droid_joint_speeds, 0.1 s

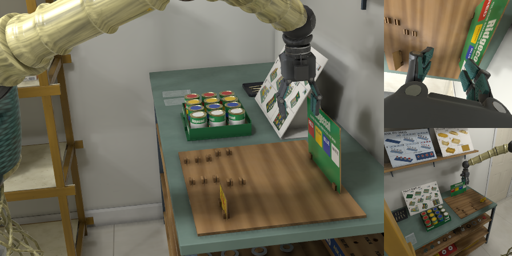R joints 134 53 28 93 -66 -65 -33, 767 -507 1076, 3 -2 -100, 80 -59 4, 71. Torso joints 734. Base. Camera -255 -1405 1574, 55 74 -37, 79 -61 -5

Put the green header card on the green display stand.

[0.05, 0.11, -0.05, -0.18, 0.02, -0.08, -0.47, 0.36, 0.000, 0.000, 0.000, 0.00]
